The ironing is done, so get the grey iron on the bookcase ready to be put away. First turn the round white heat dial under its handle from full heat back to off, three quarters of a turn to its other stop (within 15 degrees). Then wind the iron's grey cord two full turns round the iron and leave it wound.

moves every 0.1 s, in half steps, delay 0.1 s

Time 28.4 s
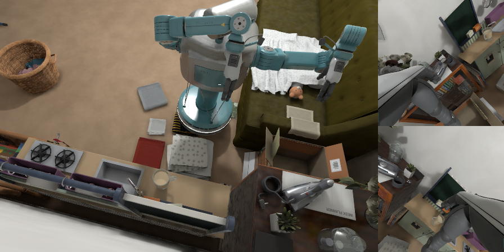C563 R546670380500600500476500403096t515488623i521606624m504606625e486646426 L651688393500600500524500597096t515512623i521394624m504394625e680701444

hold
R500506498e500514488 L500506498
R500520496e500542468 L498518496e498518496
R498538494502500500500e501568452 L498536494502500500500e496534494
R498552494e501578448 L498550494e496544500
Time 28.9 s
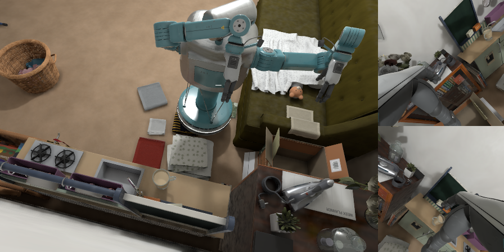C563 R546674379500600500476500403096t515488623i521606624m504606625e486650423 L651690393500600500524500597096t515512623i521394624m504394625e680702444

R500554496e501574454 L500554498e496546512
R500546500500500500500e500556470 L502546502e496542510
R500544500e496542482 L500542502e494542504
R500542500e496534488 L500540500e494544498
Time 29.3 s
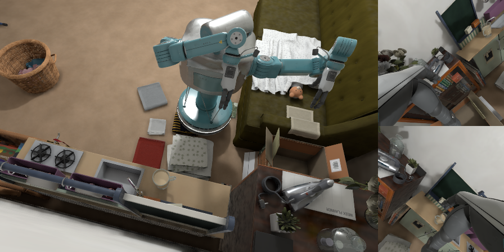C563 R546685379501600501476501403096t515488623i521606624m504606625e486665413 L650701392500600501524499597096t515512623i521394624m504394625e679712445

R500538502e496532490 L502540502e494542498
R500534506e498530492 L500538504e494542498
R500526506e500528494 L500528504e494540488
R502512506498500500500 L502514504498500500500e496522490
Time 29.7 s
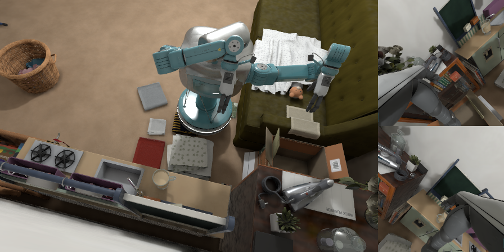C563 R546693379500600501476501403096t515488623i521606624m504606625e485673411 L651710393500600501524499597096t515512623i521394624m504394625e678722445

hold
R502496506
L500502500
hold
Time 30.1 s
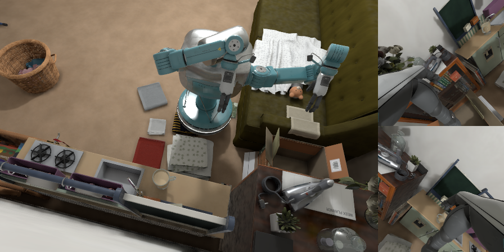C563 R546693380501600500476500403096t515488623i521606624m504606625e485674411 L651710393500600500524500597096t515512623i521394624m504394625e678725444

L498500498t500499500i500501500m500502500
L490500478500494500500t500493501i500507501m500507500
R500502498 L481504448500488500500t500488501i500512501m500512500e501492452
L471506422502482500500t500485501i500514501m500512500e499494418
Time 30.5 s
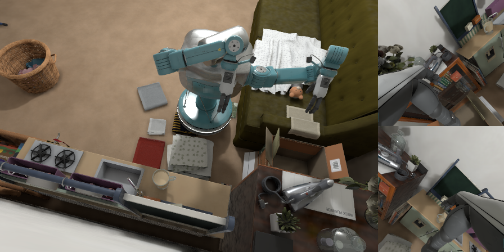C563 R546693380501600500476500403096t515488623i521606624m504606625e485674411 L649711390500600500521500598093t515507624i521400625m504399625e678724443

L465506406500476500500t500487500i500512500m500512500e493488406
L461506398500474500500t500498500i500501500m500501500e489484408
L461506398500474500500t500489500i500506500m500505500e481480416
L461504398498474500500t500497500i500503500e477478422
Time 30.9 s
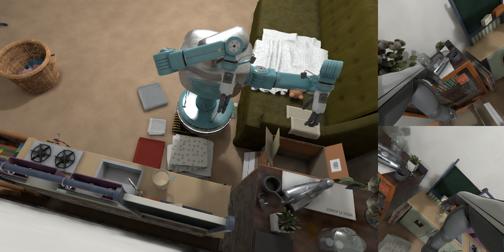C563 R546693380501600500476500403096t515488623i521606624m504606625e485674411 L642712370500600501504499600071t515495624i521411626m504409625e677722424

L461506398498474500500t500493500i500503500m500502500e471476428
Re498498502 L461506398498474500500t500502500m500501500e469472430
L461506398498474500500m500502500e463470434
L461506396498474500500e459470436
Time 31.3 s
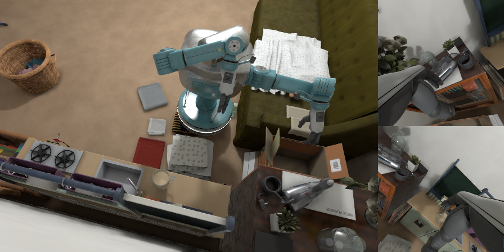C563 R546693380501600500477500403096t515488623i521606624m504606625e485674411 L634713348500600500485500599062t515490625i521414626m504412625e671716408

L463506398500476500500e455466439
L467506398500476500500e453456449
L471508396498478500500e449464447
L487512394498486500500e449478449
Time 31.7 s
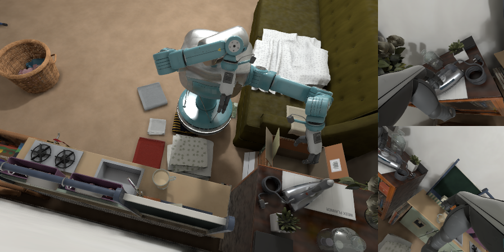C563 R546693380501600500476500403096t515488623i521606624m504606625e485674411 L627714326500600501467499594062t515492625i521414626m504414625e661708394

L503520392498492500500
L515522392
L519524394
L527534406
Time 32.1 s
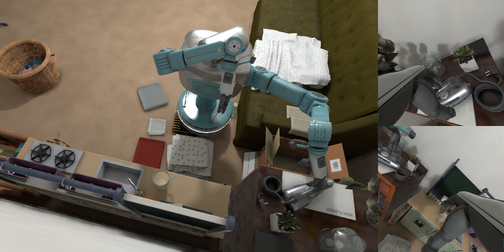C563 R546693380501600500476500403096t515488623i521606624m504606625e485674411 L627717303500600501462499593062t515492625i521414626m504414625e650704384

L537550424
L540556458
L538554490
L526536504
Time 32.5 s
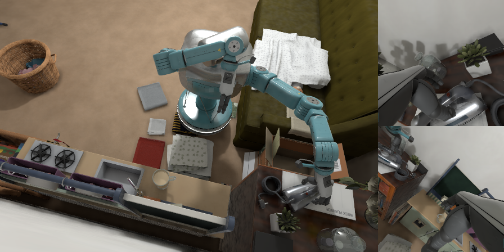C563 R546693380501600500476500403096t515488623i521606624m504606625e485674411 L634727291500600500462500593062t515492625i521414626m504414625e643705378

L512516502
hold
hold
hold
hold
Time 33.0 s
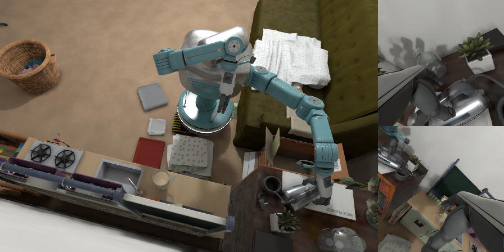C563 R546693380501600500476500403096t515488623i521606624m504606625e485674411 L637730291500600500462500593062t515492625i521414626m504414625e647708379

L516514506500522500500t500496500i500503500m500505500
L532528510500544500500i500504500e538530522
L536532510500554500500t500496500i500504500m500505500
L526526508500556500500t500496500i500504500m500504500
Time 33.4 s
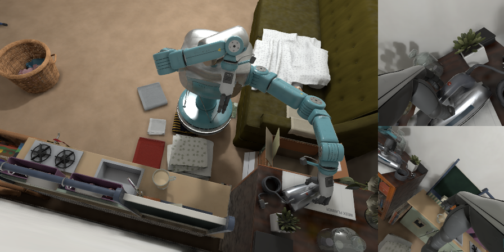C563 R546693380501600500477500403096t515488623i521606624m504606625e485674411 L641734292500600500482500598056t515489625i521417626m504419625e651711382

L514518504500554500500t500498500i500501500m500501500
L506512502500554500500t500490499i500507499m500504499
L500508500500556500500t500499500i500502500m500501500
L500508500500552500500t500492499i500506499m500503499
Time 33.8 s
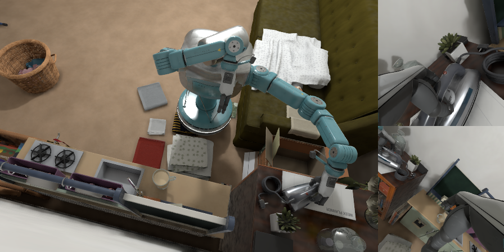C563 R546693380501600500476500403096t515488623i521606624m504606625e485674411 L643737293500600500523500597045t515482624i521423625m504422625e654714384

L500506500500532500500t500503500i500498500m500499500
Li500498500
hold
Lt499503500
